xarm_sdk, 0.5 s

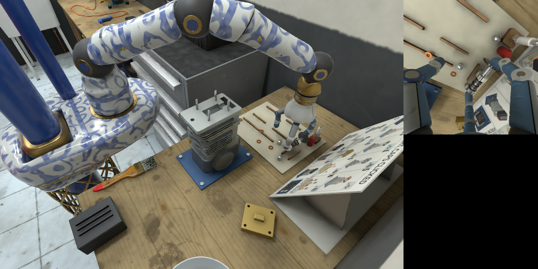R 500 -424 67, 0 0 -100, 1 -100 0, 93, tips 0 -61 147, 46 23 148, -46 21 148. Base. Camera -12 -678 622, 36 58 -73, 82 -57 -4
arm.set_servo_cartesian([500.5, -424.3, 67.4, -179.8, 0.1, 0.4])
arm.set_gripper_position(559)
arm.move_thumb(0.0, -61.3, 146.8)
arm.move_index(46.4, 22.7, 148.4)
arm.move_middle(-46.5, 21.5, 148.3)
base.move(0.0, 0.0, 0.0)

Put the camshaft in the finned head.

arm.set_servo_cartesian([476.3, -410.0, 166.3, -179.8, 0.2, 0.4])
arm.set_gripper_position(472)
arm.move_thumb(0.0, -61.1, 146.9)
arm.move_index(29.5, 18.7, 147.1)
arm.move_middle(-29.0, 17.7, 146.7)
base.move(0.0, -0.1, 0.0)
